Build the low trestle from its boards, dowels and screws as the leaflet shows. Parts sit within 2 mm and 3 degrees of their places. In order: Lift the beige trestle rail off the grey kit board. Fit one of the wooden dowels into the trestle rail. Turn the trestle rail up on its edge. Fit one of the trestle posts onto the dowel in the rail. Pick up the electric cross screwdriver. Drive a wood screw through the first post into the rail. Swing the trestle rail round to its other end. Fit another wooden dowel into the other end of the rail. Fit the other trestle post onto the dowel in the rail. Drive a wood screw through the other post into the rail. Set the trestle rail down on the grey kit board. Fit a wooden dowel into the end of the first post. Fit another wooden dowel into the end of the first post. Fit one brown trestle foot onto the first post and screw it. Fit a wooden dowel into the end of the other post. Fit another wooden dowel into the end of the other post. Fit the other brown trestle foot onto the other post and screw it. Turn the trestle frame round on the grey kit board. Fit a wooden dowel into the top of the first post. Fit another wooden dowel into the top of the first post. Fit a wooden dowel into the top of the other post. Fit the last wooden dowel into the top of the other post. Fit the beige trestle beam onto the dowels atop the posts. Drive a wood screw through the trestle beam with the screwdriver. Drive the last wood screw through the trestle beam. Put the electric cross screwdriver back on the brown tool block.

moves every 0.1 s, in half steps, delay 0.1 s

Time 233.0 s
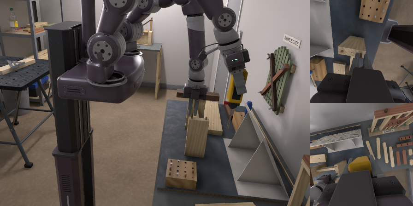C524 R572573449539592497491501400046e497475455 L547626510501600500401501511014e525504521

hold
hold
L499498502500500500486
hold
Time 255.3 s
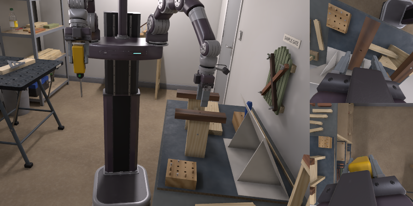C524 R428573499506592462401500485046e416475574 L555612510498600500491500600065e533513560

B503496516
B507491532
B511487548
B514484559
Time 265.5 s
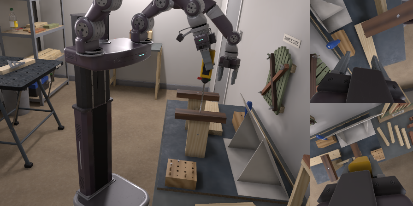C524 R557569500537592489474499404046e477486529 L599612583499600499422500563065e547513602

R501500523501492498500
R498498509
hold
hold
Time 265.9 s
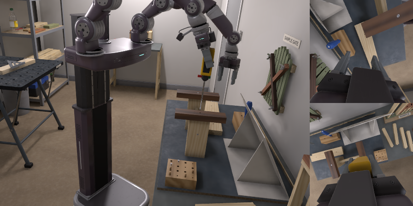C524 R558570506538592492480499402046e477486531 L599612583499600499422500563065e547513602

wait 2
R497496500
hold
R496496499
hold
R494496500
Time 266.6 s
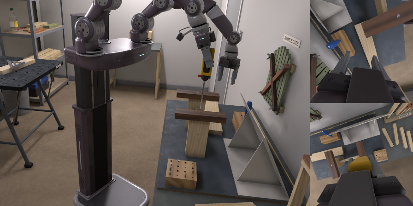C524 R558570506538592492480499402046e477486531 L599612583499600499422500563065e547513602

hold
R496498502
R502510504
R506522508
R505522507
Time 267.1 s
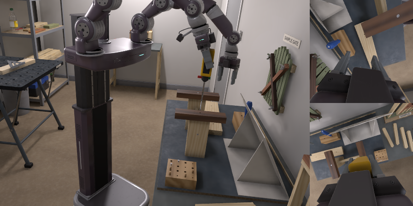C524 R559571507538592492480499402046e477486531 L599612583499600499422500563065e547513602

R500514503
R496510502
R494508500
R494504500
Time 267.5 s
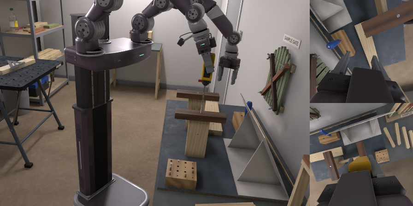C524 R560575507538592492480499402046e479488531 L599612583499600499422500563065e547513602

hold
hold
hold
R496508499
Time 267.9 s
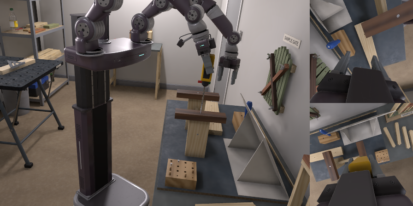C524 R560576507538592492480499402046e480488531 L599612583499600499422500563065e547513602

R496522499
R496528499
R497524500
R496518502
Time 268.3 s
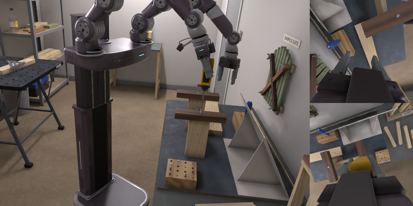C524 R560581507538592492480499402046e481490530 L599612583499600499422500563065e547513602

R496512502
R496510502
R497514500
R497518500
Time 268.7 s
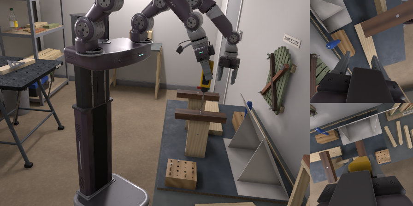C524 R560583508539592491480499402046e482491530 L599612584499600498422500563065e547513602

R497524497
R496524499
hold
R496524499
